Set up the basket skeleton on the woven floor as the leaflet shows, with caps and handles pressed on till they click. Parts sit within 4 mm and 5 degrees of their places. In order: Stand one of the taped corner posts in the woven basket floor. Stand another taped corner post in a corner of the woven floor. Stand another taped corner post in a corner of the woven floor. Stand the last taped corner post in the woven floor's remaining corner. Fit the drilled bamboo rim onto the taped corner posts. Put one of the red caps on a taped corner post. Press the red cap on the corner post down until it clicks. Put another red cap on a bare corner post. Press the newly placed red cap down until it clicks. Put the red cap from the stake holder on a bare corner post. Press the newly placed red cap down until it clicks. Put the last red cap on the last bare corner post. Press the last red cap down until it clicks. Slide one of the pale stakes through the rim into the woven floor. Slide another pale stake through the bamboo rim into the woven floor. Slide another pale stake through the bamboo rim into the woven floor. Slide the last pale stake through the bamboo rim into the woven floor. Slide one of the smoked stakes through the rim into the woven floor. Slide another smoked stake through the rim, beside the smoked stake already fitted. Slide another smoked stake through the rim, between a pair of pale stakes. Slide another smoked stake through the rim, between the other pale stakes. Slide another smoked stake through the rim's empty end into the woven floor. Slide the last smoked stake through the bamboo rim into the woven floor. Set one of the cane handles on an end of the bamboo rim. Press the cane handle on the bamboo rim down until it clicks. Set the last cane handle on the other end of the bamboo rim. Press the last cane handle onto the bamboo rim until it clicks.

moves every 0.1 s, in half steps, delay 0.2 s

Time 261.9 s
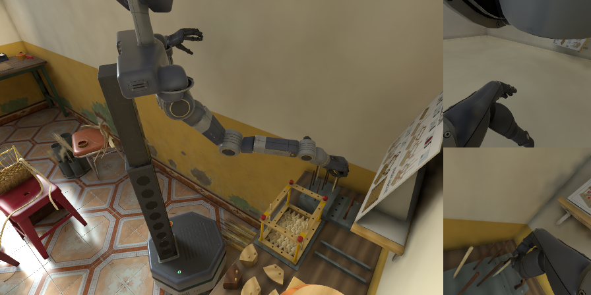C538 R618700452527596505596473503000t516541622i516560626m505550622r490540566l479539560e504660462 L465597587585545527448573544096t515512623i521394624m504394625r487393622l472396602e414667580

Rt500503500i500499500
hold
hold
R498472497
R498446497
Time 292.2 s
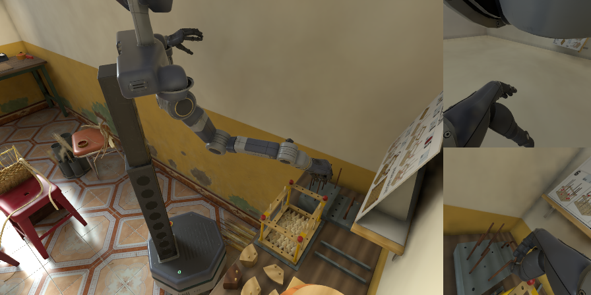C538 R597698442527596505596473504009t514530625i516558625m504550622r490540566l479539559e491665471 L465597587585545527448573544096t515512623i521394624m504394625r487393622l472396602e414667580

R489510502
hold
hold
hold
Rt500501501
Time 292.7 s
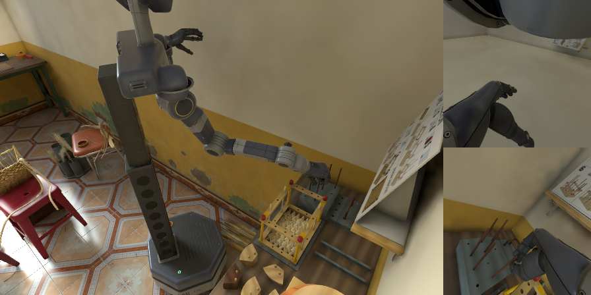C538 R596700443527596505596472504009t514530625i516558625m504550622r490540566l479539559e489666470 L465597587585545527448573544096t515512623i521394624m504394625r487393622l472396602e414667580

Rt501508498
hold
Rt501509498
Rt501507498
Rt501506498
Rt501507498
hold
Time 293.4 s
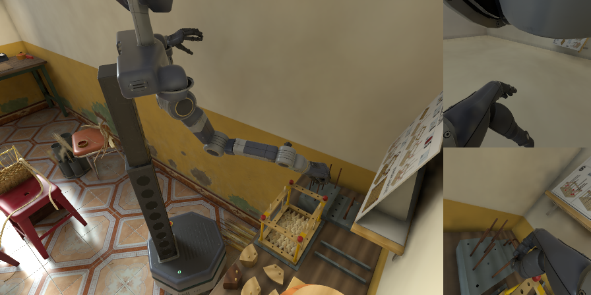C538 R596700443527596505596472504000t516540623i516559626m504550622r490540566l479539559e489666470 L465597587585545527448573544096t515512623i521394624m504394625r487393622l472396602e414667580

hold
R497472499t500503499
R497444499i500497499
R499432498e522484517
R499430498e526480519
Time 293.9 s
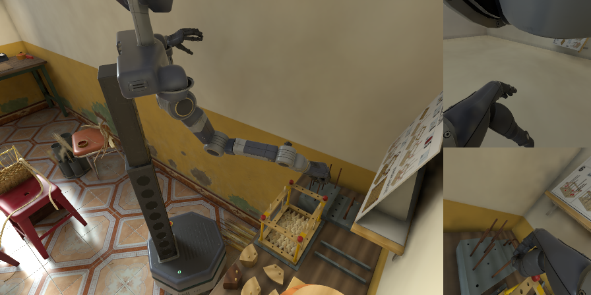C538 R596694443528596505596472504000t516543622i516560626m504550622r490540566l479539559e490665471 L465597587585545527448573544096t515512623i521394624m504394625r487393622l472396602e414667580

R499420498e529476515
R499408498e535472514
R498398497e543466515
R494394494e547462515
R482402478500506500500e540466508
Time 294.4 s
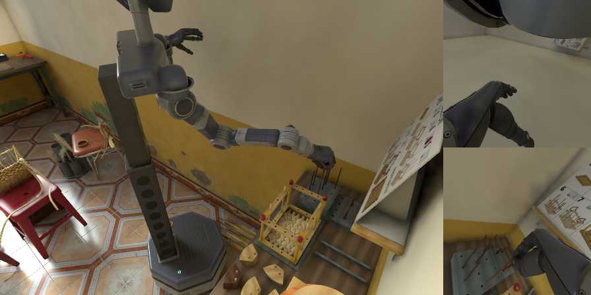C538 R596673443528596505596472504000t516543622i516560626m504550622r490540566l479539559e498658476 L465597587585545527448573544096t515512623i521394624m504394625r487393622l472396602e415667580

R463418457501512502500e530474502
R445452435501518502500e511492495
R432482420500522500500e496510490
R427498414500524500500e491516486
R428500416500524500500
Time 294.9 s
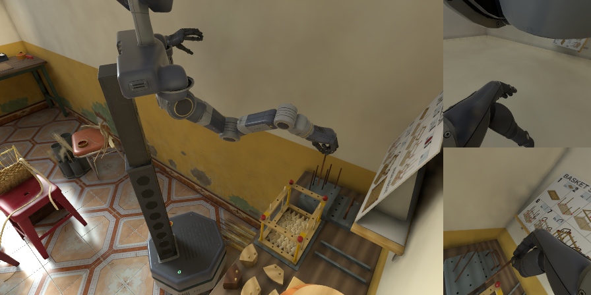C538 R587653432528596502596473493000t516543622i516560626m504550622r490540566l479539559e504654476 L465597587585545526448573544096t515512623i521394624m504394625r487393622l472396602e414667580

R428500416500524500500
R428500416501524502500
R430500416501524502500
R429500415500524500500e509502477
R428500416500524500500e513500475
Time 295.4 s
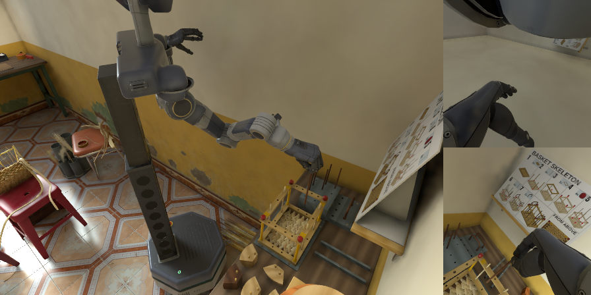C538 R565653406527596495591472469000t516543622i516560626m504550622r490540566l479539559e503658469 L465597587585545527448573544096t515512623i521394624m504394625r487393622l472396602e414667580

R431502421500524500500e512502471
R448520441500518500500e495510482
R470534464500510500500
R485526484
R495508496498502501500
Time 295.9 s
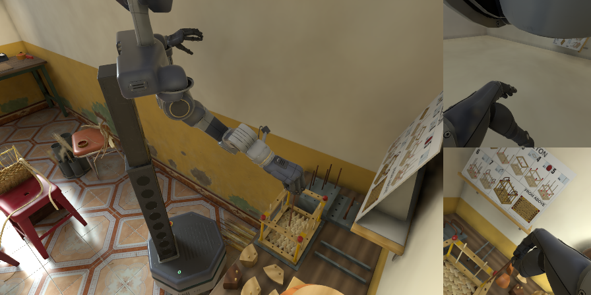C538 R550656389527596490584472453000t516543622i516560626m504550622r490540566l479539559e503660464 L465597587585545527448573544096t515512623i521394624m504394625r487393622l472396602e415666580

hold
hold
R497500499
hold
hold
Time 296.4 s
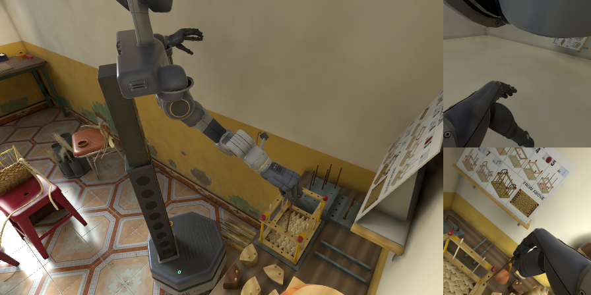C538 R550658388526596489583472452000t516543622i516560626m504550622r490540566l479539559e502660464 L465597587585545526448573544096t515512623i521394624m504394625r487393622l472396602e415667580

hold
R496504498503500501500
R494506499506500501500
R496504500
hold
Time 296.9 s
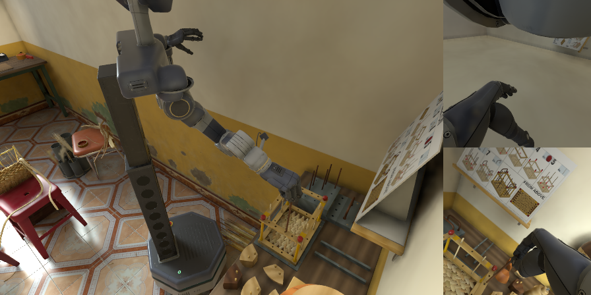C538 R549659388526596491583473452000t516543622i516560626m504550622r490540566l479539559e502660464 L465597587585545527448573544096t515512623i521394624m504394625r487393622l472396602e415667580

R497500499
hold
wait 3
R499506498
R499514498
R499518498
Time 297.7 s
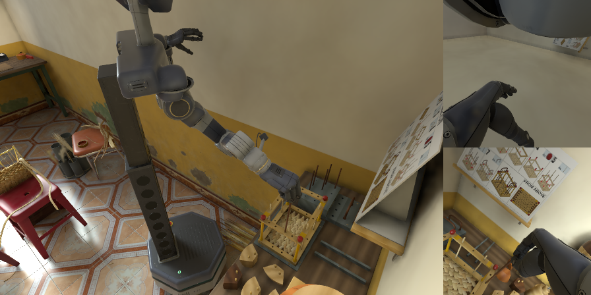C538 R549659388525596491583474452000t516543622i516560626m504550622r490540566l479539559e502661464 L465597587585545527448573544096t515512623i521394624m504394625r487393622l472396602e415667580

R497524499
R498548501
R500574500e441528516
R499592498e429530514
R497600499501500497500e425528512
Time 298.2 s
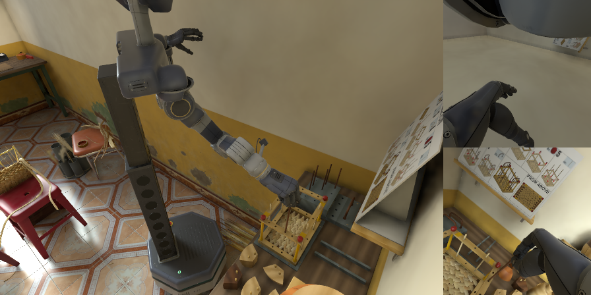C538 R549672388525596492584474452000t516543622i516560626m504550622r490540566l479539559e492666466 L465597587585545527448573544096t515512623i521394624m504394625r487393622l472396602e415667580

R496592498e437520509
R496574498e458512505
R496542498
hold
hold
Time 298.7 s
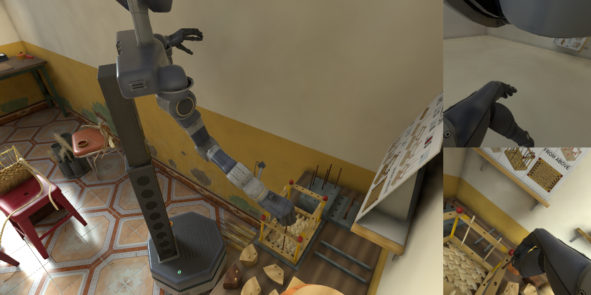C538 R549693388526596492583473452000t516543622i516560626m504550622r490540566l479539559e478670468 L465597587585545527448573544096t515512623i521394624m504394625r487393622l472396602e415667580

hold
hold
hold
R499500498
hold
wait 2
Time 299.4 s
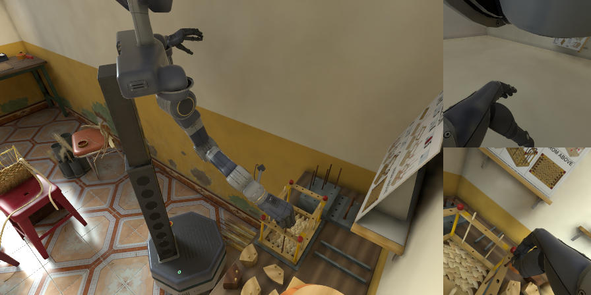C538 R549693388526596492583473452000t516543622i516560626m504550622r490540566l479539559e478670468 L465597587585545527448573544096t515512623i521394624m504394625r487393622l472396602e415667580

R497504499
R497510499
R497516499
R499518498
R499522498
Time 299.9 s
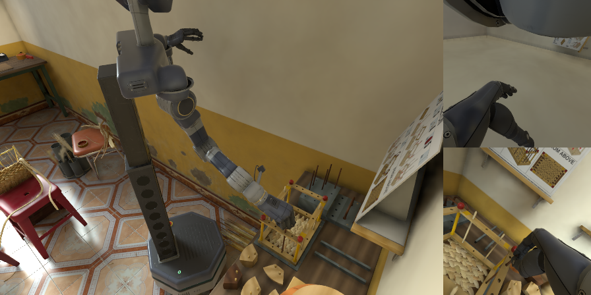C538 R549695388526596492583473452000t516543622i516560626m504550622r490540566l479539559e477670468 L465597587585545527448573544096t515512623i521394624m504394625r487393622l472396602e415667580

R497524499
R497516499
hold
hold
hold
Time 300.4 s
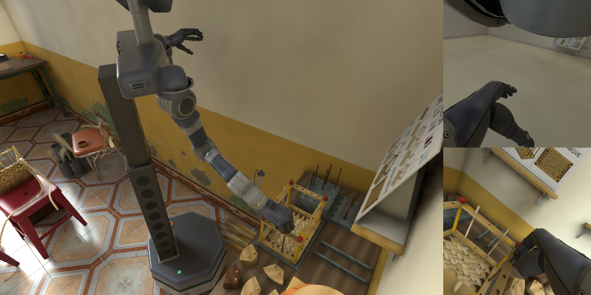C538 R549700388526596492583473452000t516543622i516560626m504550622r490540566l479539559e476671469 L465597587585545527448573544096t515512623i521394624m504394625r487393622l472396602e415667580

hold
hold
hold
hold
Rt500498500i500499500
